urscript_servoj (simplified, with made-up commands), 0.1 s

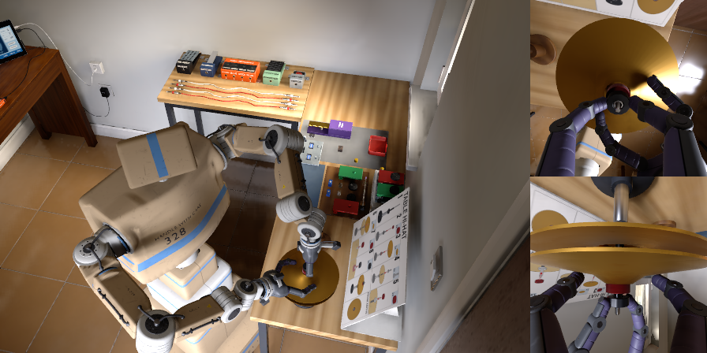R joints 94 14 -109 95 -9 -8 4, 455 116 167, 28 85 -45, -95 31 0, 85, tips 0 -51 146, 0 50 146. L joints 130 -1 -132 73 -61 47 -70, 462 135 201, 0 1 -100, 61 -79 0, 22, tips 0 19 145, 0 -20 146. Torso joints 435. Base. Camera 811 -486 1467, -41 50 -76, 79 62 -2
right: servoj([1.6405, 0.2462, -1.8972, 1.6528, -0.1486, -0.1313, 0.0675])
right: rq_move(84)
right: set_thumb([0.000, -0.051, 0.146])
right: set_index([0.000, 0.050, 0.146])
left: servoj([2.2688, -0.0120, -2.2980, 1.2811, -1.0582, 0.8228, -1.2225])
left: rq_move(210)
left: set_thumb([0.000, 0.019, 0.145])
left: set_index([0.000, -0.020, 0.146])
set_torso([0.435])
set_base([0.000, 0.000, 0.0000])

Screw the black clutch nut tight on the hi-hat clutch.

right: servoj([1.6282, 0.2309, -1.9121, 1.6347, -0.1631, -0.1309, 0.0634])
right: rq_move(78)
right: set_thumb([0.000, -0.053, 0.146])
right: set_index([0.000, 0.052, 0.147])
left: servoj([2.2742, -0.0086, -2.3009, 1.2964, -1.0431, 0.8187, -1.7041])
left: rq_move(240)
left: set_thumb([0.000, 0.005, 0.140])
left: set_index([0.000, 0.003, 0.137])
set_base([0.000, 0.000, -0.0004])
